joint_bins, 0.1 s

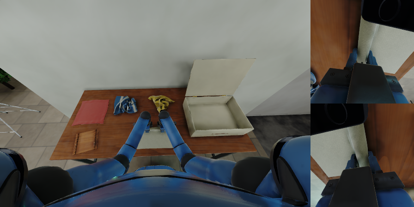R joints -19 8 84 0 -92 -71, 463 -80 17, 0 0 -100, 100 0 0, 38. L joints -23 10 81 0 -92 -67, 463 51 17, -1 0 -100, -100 0 1, 31. Torso joints 756. Base. Camera 103 -3 874, 60 -2 -80, -4 -100 0

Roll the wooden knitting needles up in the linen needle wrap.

128 128 128 128 128 128 117 128 128 128 128 128 128 85 128 128 128 128
